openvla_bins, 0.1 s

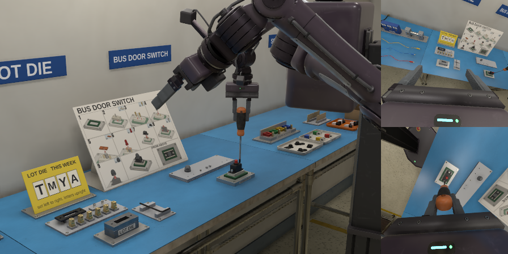R 176 -34 1610, 0 96 27, -99 -3 10, 31. L -28 -71 955, -55 48 68, 59 -36 73, 110. Base. Camera 1510, 0 -97 -26

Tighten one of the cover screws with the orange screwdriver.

128 130 129 128 128 128 50 128 128 128 128 128 128 255 128 128 128
